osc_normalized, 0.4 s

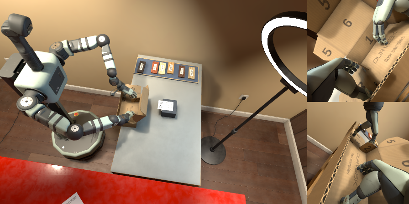R 577 -45 873, 2 2 -100, 35 94 3, 80, tips 13 -10 102, 17 82 105, 3 84 105, -10 82 102. L 557 123 897, 10 0 -99, -99 7 -10, 66, tips 13 0 104, 18 -78 105, 3 -78 105, -11 -79 102. Base. Camera 756 -631 2179, -1 50 -86, 99 14 7

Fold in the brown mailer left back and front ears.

[-0.002, -0.005, -0.009, 0.000, 0.000, 0.000, -0.97, -0.007, 0.002, 0.002, 0.000, 0.000, 0.000, -0.003, -0.015, 0.001, 0.000, 0.000, 0.000, 0.191, -0.290, -0.070, -0.003, -0.146, 0.174, -0.65, 0.000, 0.000, 0.000, 0.000, 0.000, 0.000, 0.000, 0.000, 0.000, 0.000, 0.000, 0.000, 0.000, 0.000, 0.000]
